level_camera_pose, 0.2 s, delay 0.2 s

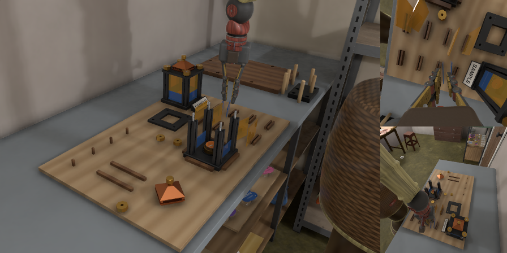R 153 467 1026, 0 100 0, -97 0 23, 16. Camera 546, 2 50 87, 100 -5 0
R538617507500600500403500523016

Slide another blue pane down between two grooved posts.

R539621507500600500403500524016
